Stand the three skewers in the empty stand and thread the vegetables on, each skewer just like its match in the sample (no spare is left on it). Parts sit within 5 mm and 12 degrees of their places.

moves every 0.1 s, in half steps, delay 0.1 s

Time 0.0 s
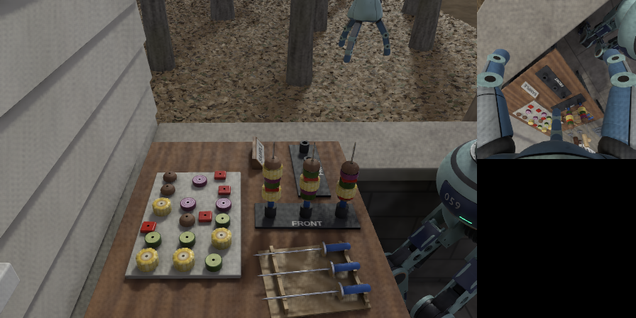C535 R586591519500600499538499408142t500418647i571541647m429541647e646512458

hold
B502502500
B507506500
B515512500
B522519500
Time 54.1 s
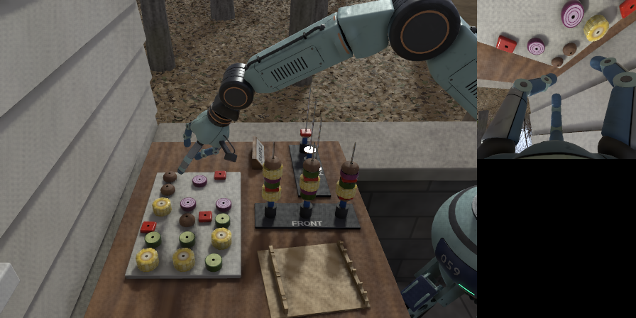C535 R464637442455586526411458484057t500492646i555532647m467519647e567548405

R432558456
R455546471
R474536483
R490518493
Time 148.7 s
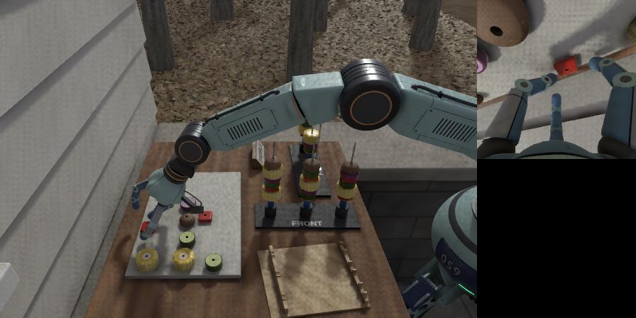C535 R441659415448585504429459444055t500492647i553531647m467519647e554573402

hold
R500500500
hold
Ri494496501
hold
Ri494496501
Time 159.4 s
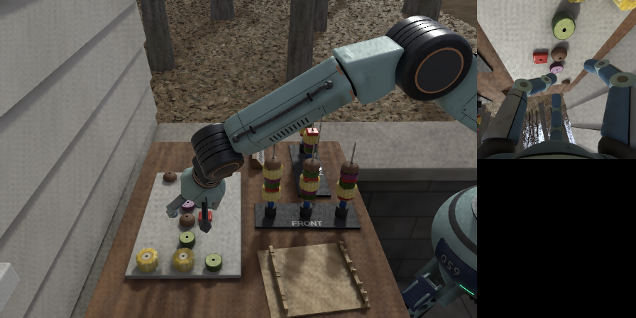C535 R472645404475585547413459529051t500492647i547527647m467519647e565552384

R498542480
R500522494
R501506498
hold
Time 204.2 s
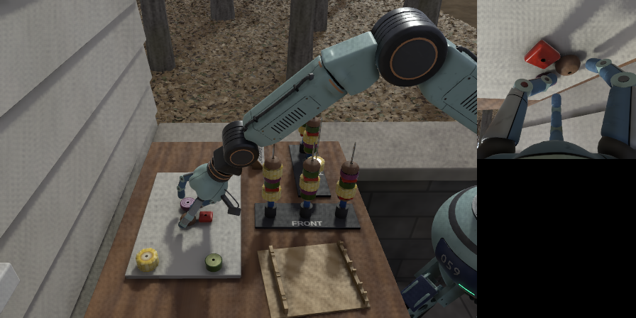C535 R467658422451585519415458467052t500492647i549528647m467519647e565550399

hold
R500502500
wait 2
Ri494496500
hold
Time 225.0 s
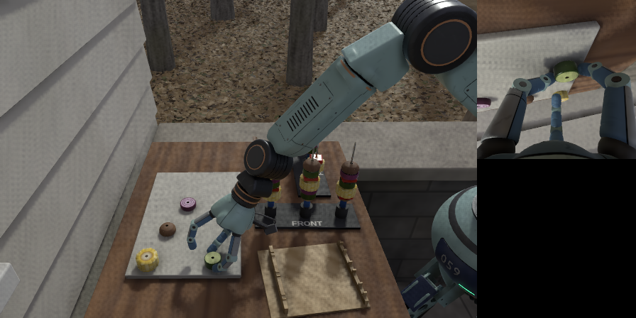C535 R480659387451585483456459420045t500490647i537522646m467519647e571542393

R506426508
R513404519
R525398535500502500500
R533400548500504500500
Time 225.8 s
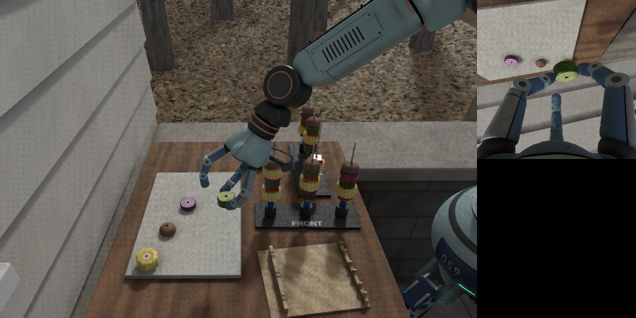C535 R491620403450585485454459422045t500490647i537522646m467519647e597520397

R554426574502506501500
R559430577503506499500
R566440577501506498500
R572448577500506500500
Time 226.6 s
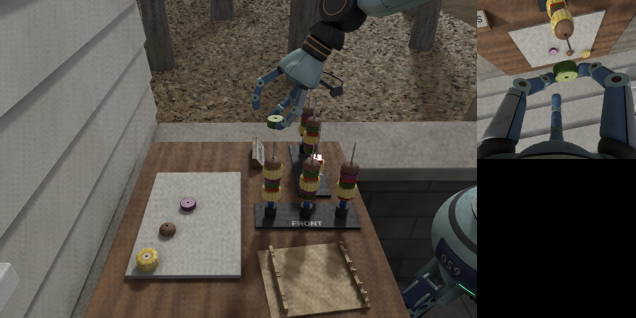C535 R520596436448585490447459426045t500490647i537522646m467519647e621511395

R594500567501506498500
R590504566
R577510556502502501500
R560514544502502501500
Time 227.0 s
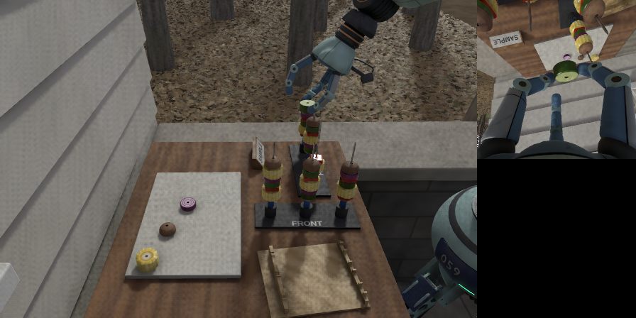C535 R538595449448585492445459427045t500490647i537522646m467519647e625510393

R537516528501502498500
R517518514501502498500
R505512506
hold
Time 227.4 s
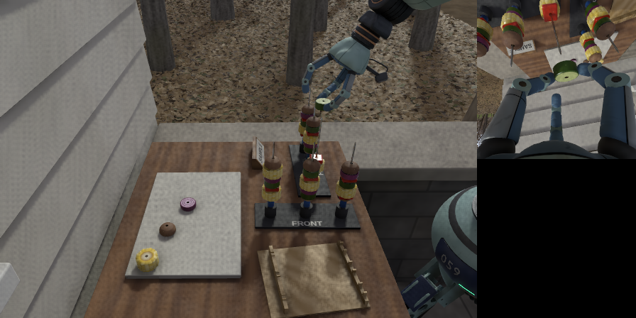C535 R547599455448585493444460428045t500490647i537522646m467519647e625510393

hold
R500500500
R500502500
R501516498
R499530497
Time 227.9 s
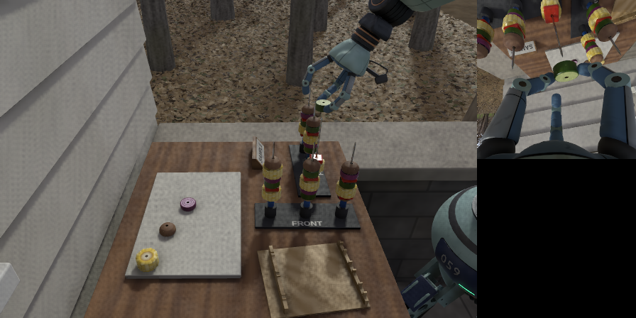C535 R547600455448585494443460428045t500490647i537522646m467519647e625510394

R499536497
R500536500
R502550501
R499568502
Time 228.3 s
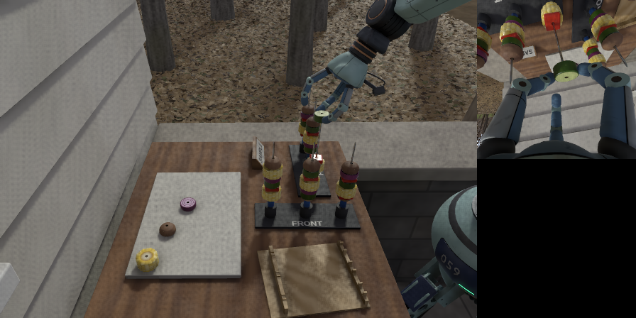C535 R547609455448585494443460428045t500490647i537522646m467519647e622511397

R499578502
R500580500
R502576501
R502568501
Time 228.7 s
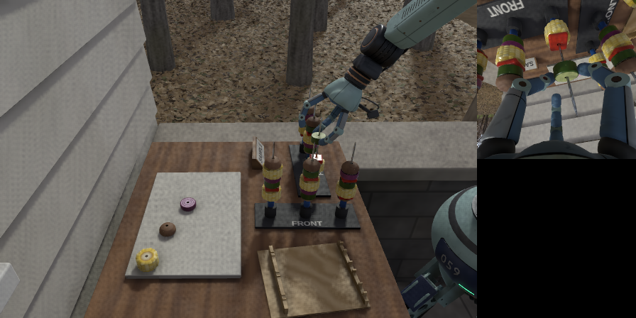C535 R547625455448585494443460428045t500490647i537522646m467519647e617512403

R500550500
R500534500
R502516501
hold
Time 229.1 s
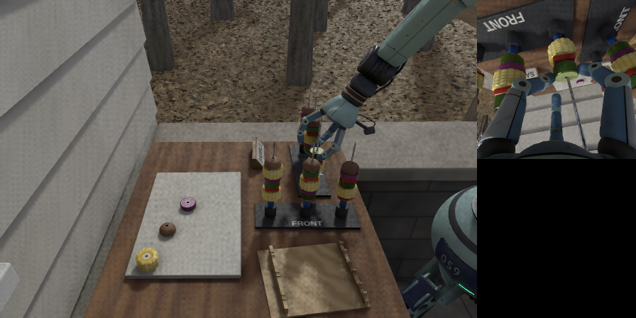C535 R547634455448585494443460428045t500490647i537522646m467519647e611515410

hold
hold
Rt500503499i506503500
Rt500505499
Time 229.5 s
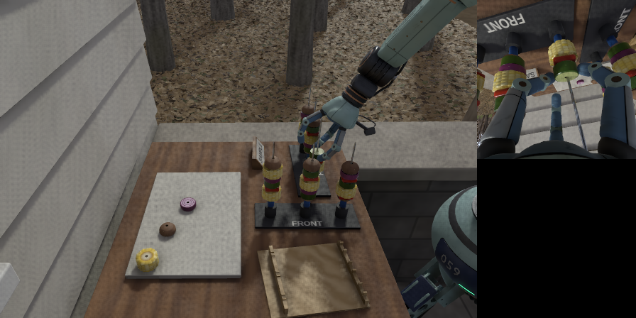C535 R547634455448585494443460428045t500490647i538522646m467519647e610515410

Rt500506498i506504500
Rt500502499i506504500
Rt500499500i506504500
Rt500497501i506503500
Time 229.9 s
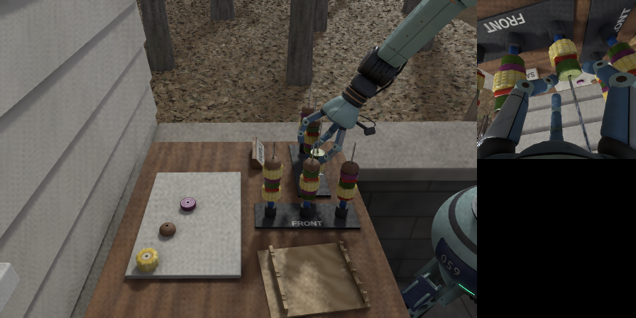C535 R547634455448585494443460428047t500495646i545526646m467519647e610515410

hold
hold
hold
R519498506
R539494510
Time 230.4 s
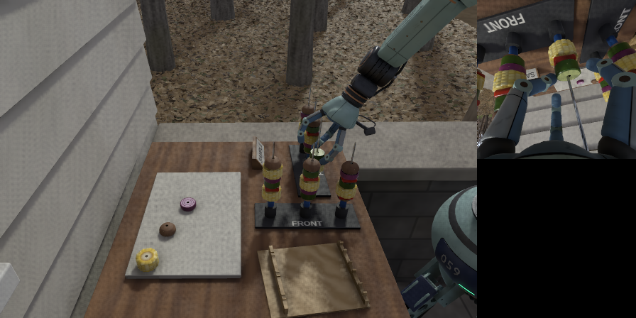C535 R547634455448585494443460428052t500492646i550529646m467519647e610515410

R541488509
R523482505
R488466498498498499500
R451452491498496499500
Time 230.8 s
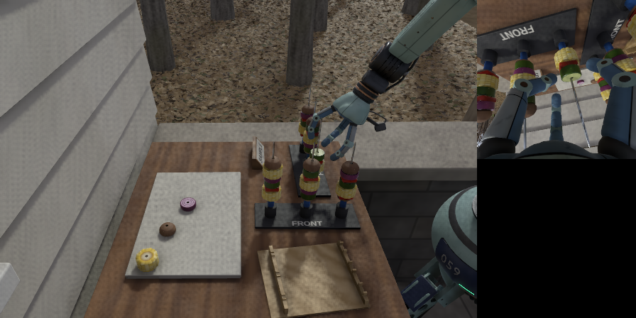C535 R554632457448585494443460428053t500492646i550529646m467519647e614514409

R421444484500494500500
R406438479500494500500
R396440476498494499500
R392450477498492499500
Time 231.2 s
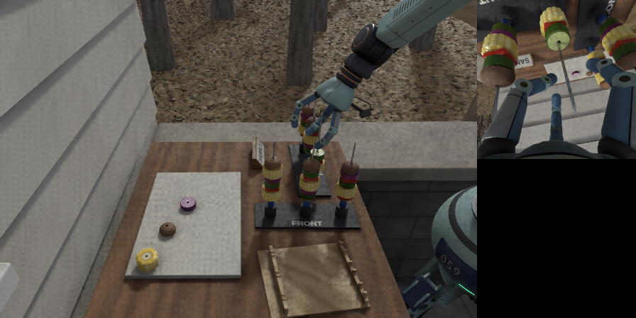C535 R539620454448585491446460426053t500492646i550529646m467519647e614513404

R386466477497492501500
R382482475497492501500
R384504474497494501500
R384522474497494501500
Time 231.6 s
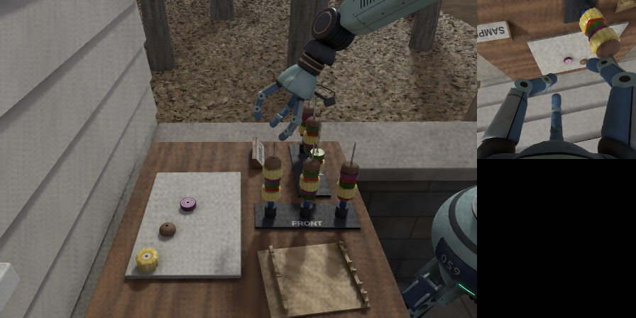C535 R515612448450586487450459424053t500492646i550529646m467519647e605517407

R388542475499494502500
R392556477499494502500
R398566476497494501500
R402572480
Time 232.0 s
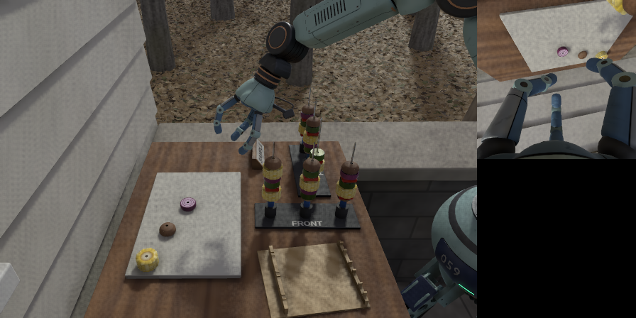C535 R491620443451586484453459422053t500492646i550529646m467519647e589527412

R407578481499498504500
R412582481
R423580484
R437576487
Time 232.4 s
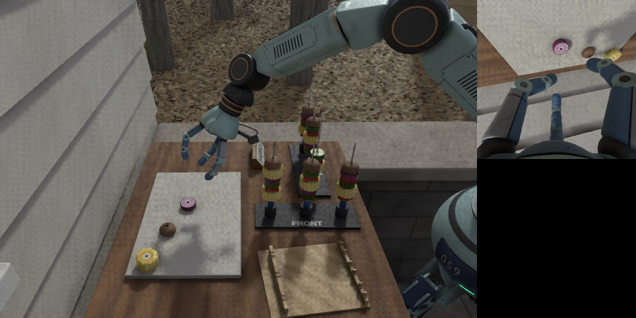C535 R470636438451585482455458421053t500492646i550529646m467519647e572544416

R461562492
R482546498
R496524501
hold
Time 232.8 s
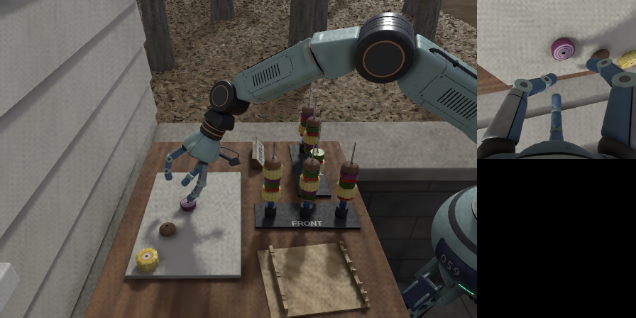C535 R461650436451585482455458421053t500492646i550529646m467519647e564557418

hold
hold
R500512500
R500526500
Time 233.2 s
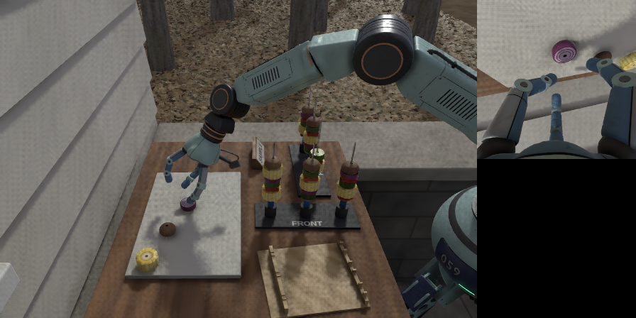C535 R461651436450585482456458421053t500492646i550529646m467519647e563557418

R500534500
R499534502
R500528500
R502520501
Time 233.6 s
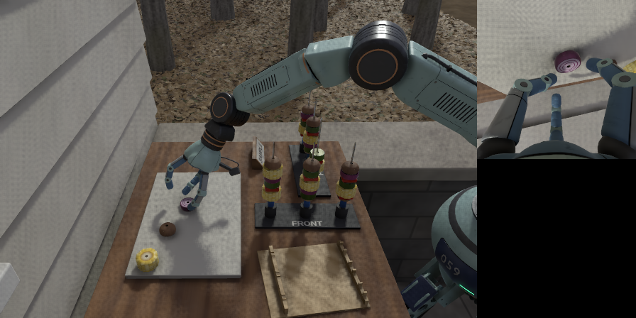C535 R461657436450585482456458421053t500492646i550529646m467519647e562560418

R502510501
hold
hold
Ri494497500
hold
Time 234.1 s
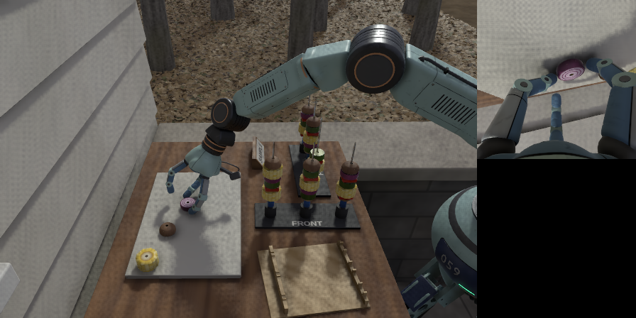C535 R461660436450585482456458421053t500492646i550529646m467519647e561561418

Ri494497500
Ri494497500
Ri495497500
Ri495497500
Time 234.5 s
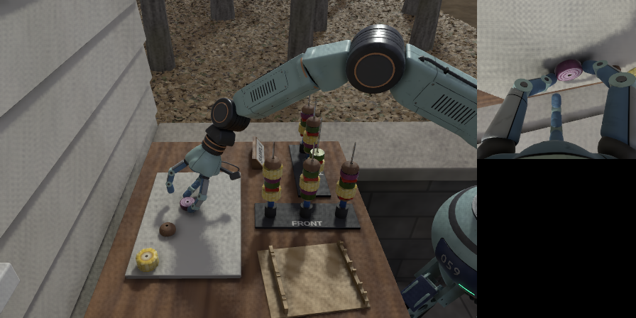C535 R461660436450585482456458421048t500492647i543525646m467519647e561561418

Ri494496500
hold
hold
R500478500
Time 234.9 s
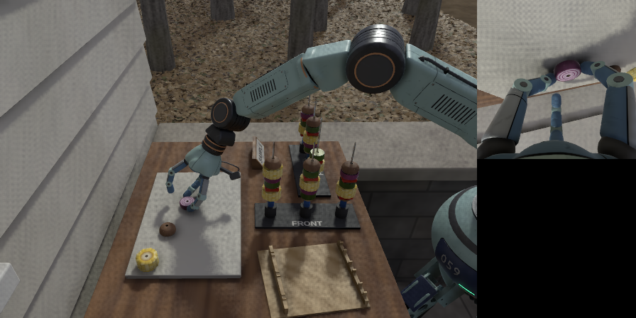C535 R461659436450585482456458421047t500491647i541524647m467519647e561561418

R502454501i496497499
R512434502
R528426505501502498500
R551420512503504499500
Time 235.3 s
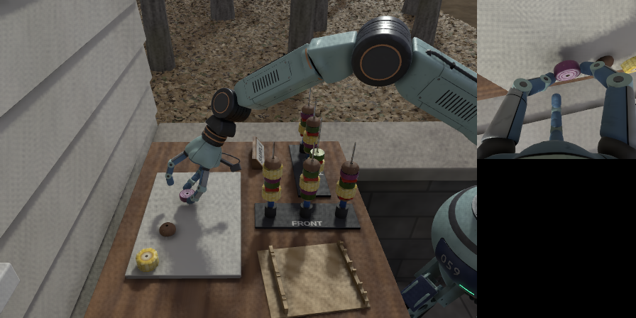C535 R463649436450585483455458421047t500491647i540524646m467519647e566552417

R574420517502504501500
R590424520500504500500
R596430522500506500500
R598436522501506498500
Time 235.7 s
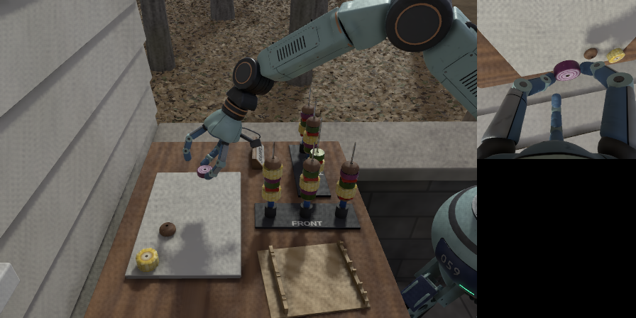C535 R476634439449585485453458422047t500491647i540524646m467519647e577538415

R600440523501506498500
R604444524501506498500
R604448524501506498500
R605448525501506498500
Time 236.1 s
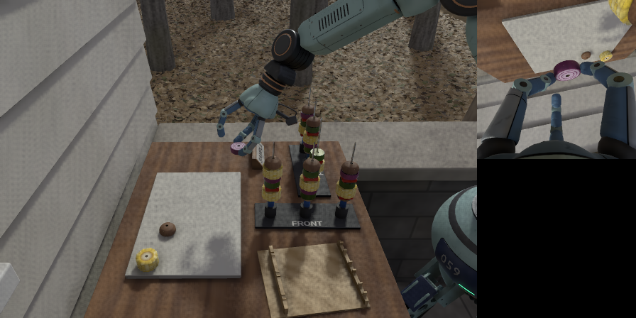C535 R498620444448585488449459424047t500491647i540524646m467519647e594523411

R607448525501506498500
R608448523501506498500
R606450523501506498500
R604454524501506498500
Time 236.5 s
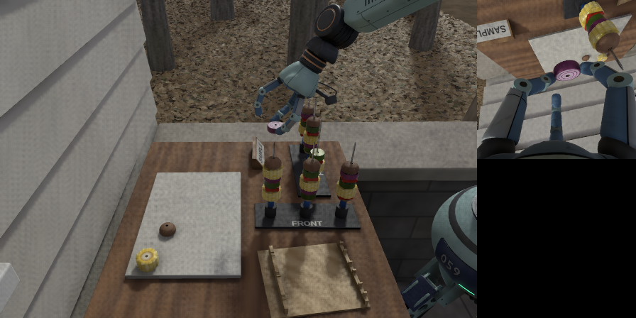C535 R524607450448585491446459427047t500491647i540524646m467519647e615513401

R597458524501504498500
R582468520501502498500
R562480515501502498500
R536494511
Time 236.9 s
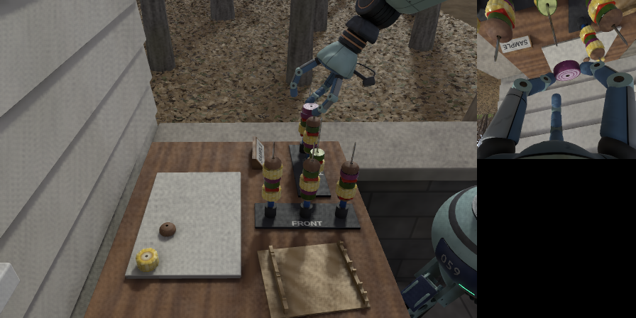C535 R543599455447585493443459428047t500491647i540524646m467519647e624510394

R517506505
R508506502
R502502501
hold
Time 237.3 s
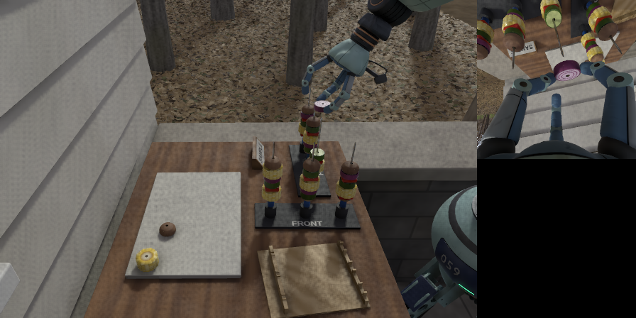C535 R547599456448585493443459429047t500491647i540524646m467519647e625510394

hold
R500516500
R500530500
R500532500
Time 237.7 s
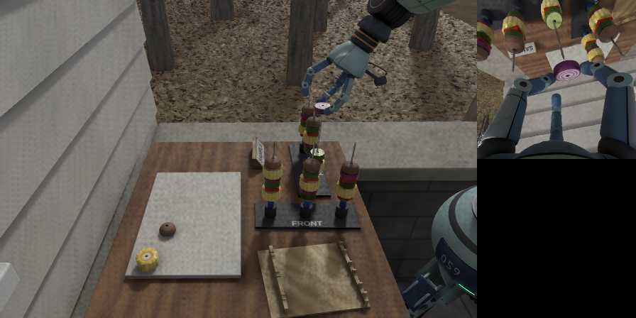C535 R547602456448585493443459429047t500491647i540524646m467519647e624510395

R500532500
R500544500
R500558500
R499566502
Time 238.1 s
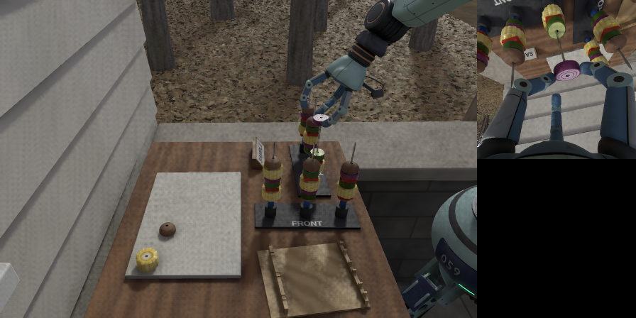C535 R547611456448585493443459429047t500491647i540524646m467519647e622511398

R502570501
R502566501
R499560502
R500544500
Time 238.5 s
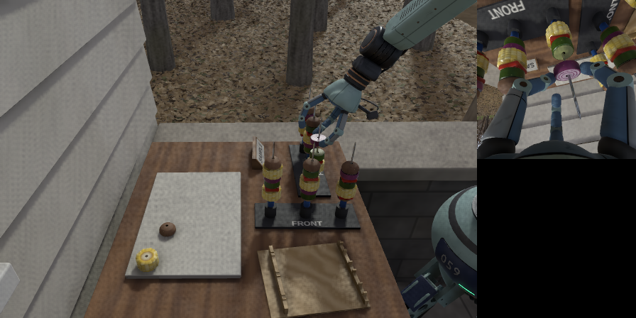C535 R547627456448585493443459429047t500491647i540524646m467519647e614513406

R500528500
R502514501
hold
hold
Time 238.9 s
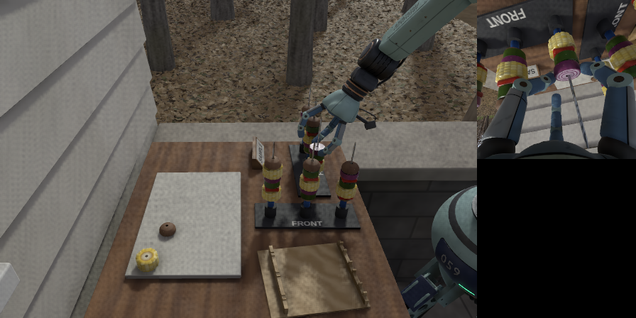C535 R547631456448585493443460429046t500491647i540524646m467519647e612514409

hold
Rt500503499i506503500
Rt500504498
Rt500504498i506504500
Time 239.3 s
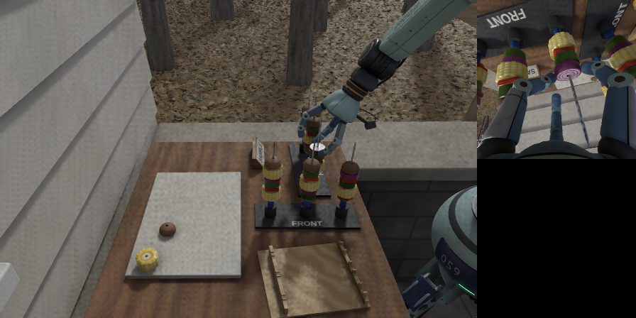C535 R547631456448585493443460429048t500492647i543525646m467519647e612514408

Rt500501500i506504500
Rt500499501i506504500
Rt500498501i506503500
hold
